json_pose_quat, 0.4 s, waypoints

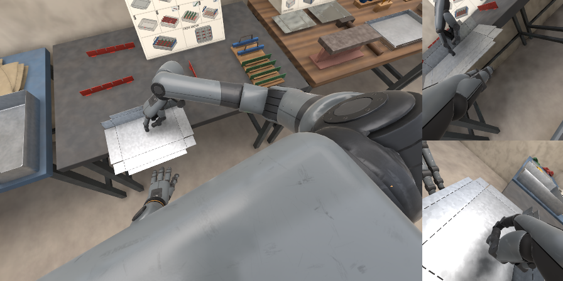R 532 -47 815, -1 -9 -100, 13 99 -9, 0, tips 35 77 94, 30 112 120, 6 40 65, -13 38 60. L 257 55 766, -8 3 -100, -95 30 9, 28, tips 59 -103 74, 33 -143 96, 6 -153 102, -22 -144 98. Base. Camera 97 -30 1459, 37 -21 -91, -50 -87 0
{"right": {"position": [0.532, -0.047, 0.815], "rotation": [0.004, -0.064, -0.997, 0.043], "gripper": 0.000, "thumb": [0.035, 0.077, 0.094], "index": [0.030, 0.112, 0.120], "middle": [0.006, 0.040, 0.065], "ring": [-0.013, 0.038, 0.060]}, "left": {"position": [0.257, 0.055, 0.766], "rotation": [0.026, 0.591, -0.805, -0.035], "gripper": 0.028, "thumb": [0.059, -0.103, 0.074], "index": [0.033, -0.143, 0.096], "middle": [0.006, -0.153, 0.102], "ring": [-0.022, -0.144, 0.098]}, "base": [0.000, 0.000, 0.000]}

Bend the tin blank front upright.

{"right": {"position": [0.530, -0.055, 0.797], "rotation": [0.007, -0.066, -0.995, 0.080], "index": [0.028, 0.094, 0.124], "ring": [-0.013, 0.037, 0.060]}, "left": {"position": [0.283, 0.044, 0.775], "rotation": [0.030, 0.594, -0.803, -0.033], "thumb": [0.058, -0.103, 0.074], "index": [0.034, -0.143, 0.096], "ring": [-0.022, -0.146, 0.096]}}
